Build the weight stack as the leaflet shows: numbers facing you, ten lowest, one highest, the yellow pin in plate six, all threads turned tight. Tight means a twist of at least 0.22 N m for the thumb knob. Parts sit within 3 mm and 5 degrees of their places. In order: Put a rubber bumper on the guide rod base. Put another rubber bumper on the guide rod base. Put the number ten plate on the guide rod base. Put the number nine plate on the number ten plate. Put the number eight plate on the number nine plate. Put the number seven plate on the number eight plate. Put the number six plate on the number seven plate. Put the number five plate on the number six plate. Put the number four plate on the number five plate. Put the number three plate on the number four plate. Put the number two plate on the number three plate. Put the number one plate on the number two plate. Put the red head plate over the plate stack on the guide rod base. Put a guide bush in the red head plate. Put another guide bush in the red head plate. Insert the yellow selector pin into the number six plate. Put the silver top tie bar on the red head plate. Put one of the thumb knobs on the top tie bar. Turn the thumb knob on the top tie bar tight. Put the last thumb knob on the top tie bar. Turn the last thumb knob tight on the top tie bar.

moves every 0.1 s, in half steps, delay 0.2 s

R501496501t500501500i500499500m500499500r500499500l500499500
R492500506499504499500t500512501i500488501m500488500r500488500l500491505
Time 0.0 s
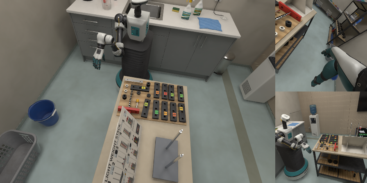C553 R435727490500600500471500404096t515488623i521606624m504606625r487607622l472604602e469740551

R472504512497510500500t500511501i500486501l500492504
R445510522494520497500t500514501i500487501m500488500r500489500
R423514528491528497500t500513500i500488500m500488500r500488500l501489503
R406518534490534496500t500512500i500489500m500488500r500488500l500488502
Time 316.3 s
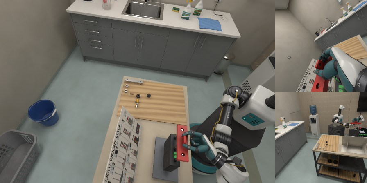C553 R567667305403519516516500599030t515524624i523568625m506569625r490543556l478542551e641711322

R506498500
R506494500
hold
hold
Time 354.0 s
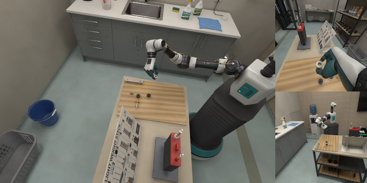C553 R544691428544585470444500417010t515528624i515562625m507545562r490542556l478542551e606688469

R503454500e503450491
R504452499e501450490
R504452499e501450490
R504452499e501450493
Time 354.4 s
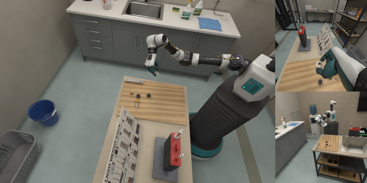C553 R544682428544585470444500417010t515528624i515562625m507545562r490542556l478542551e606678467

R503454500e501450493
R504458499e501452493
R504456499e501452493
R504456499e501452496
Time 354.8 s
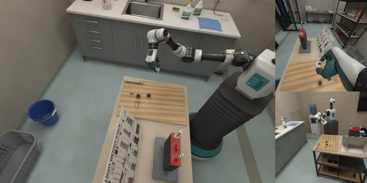C553 R544673427544585470444500417010t515528624i515562625m507545562r490542556l478542551e607668466

R503454500e501450496
R504456499e501450496
R504460499e503454497
R504470499e503462500
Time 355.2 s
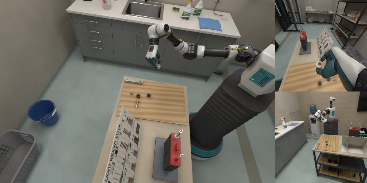C553 R544664427544585470444500417010t515528624i515562625m507545562r490542556l478542551e607659465

R503482500e501474499
hold
hold
hold
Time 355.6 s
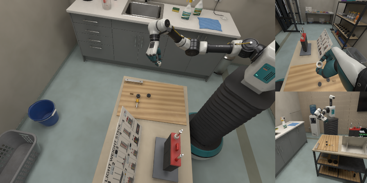C553 R544659427544585471444500417010t515528624i515562625m507545562r490542556l478542551e608651464

hold
hold
hold
B501500505
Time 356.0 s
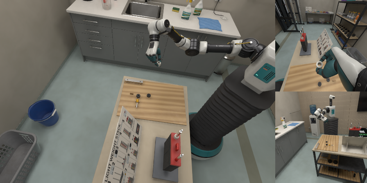C553 R544659427544585471444500417010t515528624i515562625m507545562r490542556l478542551e608651464

B504500515
B507500527
R503498494501500499500 B510501539
B513501550
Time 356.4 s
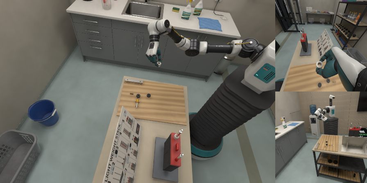C553 R544659424544585471446500416010t515528624i515562625m507545562r490542556l478542551e606651462

B516501560
B518501568
B520502575
B521502578
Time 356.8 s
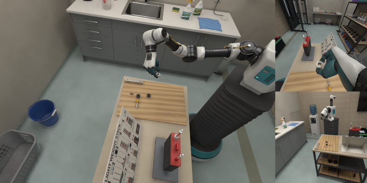C553 R540659396548585478458500409010t515528624i515562625m507545562r490542556l478542551e597651443

B521502580
B520502579
B520502577
B519502573
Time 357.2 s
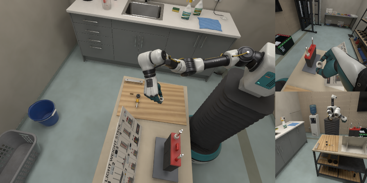C553 R542659350552585490479501402010t515528624i515562625m507545562r490542556l478542551e587651408

R504494504 B517501567
B515501558
B513501548
B510501536
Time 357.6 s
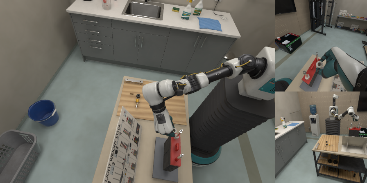C553 R553659309553585501501501400010t515528624i515562625m507545562r490542556l478542551e585651375

B506500524
B502500511
hold
hold
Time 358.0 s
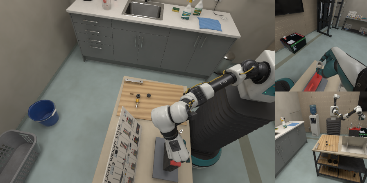C553 R563659287552585507512501401010t515528624i515562625m507545562r490542556l478542551e587651358

hold
hold
R503516506
R500532514500502500500
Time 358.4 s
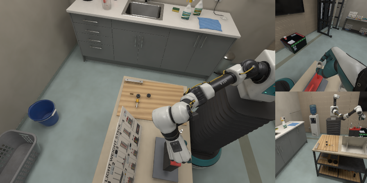C553 R563659288552585507512500401010t515528624i515562625m507545562r490542556l478542551e587651357

R499536518
R499526516497502500500
R502514510
R504504504500502500500i502489497r500501500
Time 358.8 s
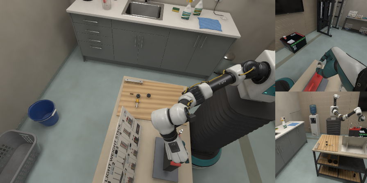C553 R563664289553585507511501401010t515528624i515562625m507545562r490542556l478542551e586654362

hold
R504496501
hold
R503502503
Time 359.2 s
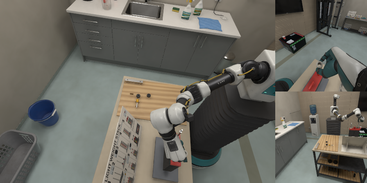C553 R562667290553585506510500401010t515528624i516562626m507545562r490543556l478542551e585656364

R504512504
R504522504
R503526503
R504526501
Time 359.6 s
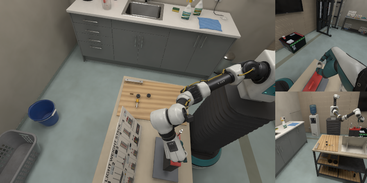C553 R563668290553585506510500401010t515528624i516562626m507545562r490543556l478542551e585656365

R504522501
R504516501
hold
hold
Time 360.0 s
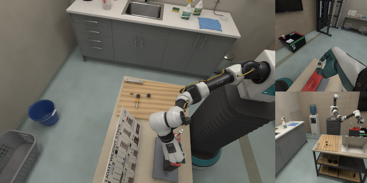C553 R563674290553585506510500401010t515528624i516562626m507545562r490543556l478542551e585659366

hold
hold
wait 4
R504518501
R504542501
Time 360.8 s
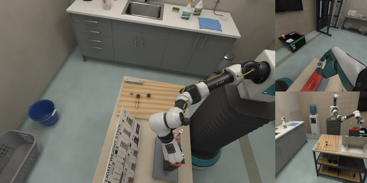C553 R563675290553585506510500401010t515528624i516562626m507545562r490543556l478542551e585659367

R504564501
R504572501
R504566501
R504550501
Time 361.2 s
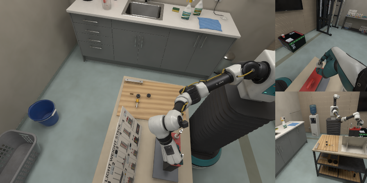C553 R563683290553585506511500401010t515528624i516562626m507545562r490543556l478542551e586662368

R504534501
R504524501
R504512501
hold
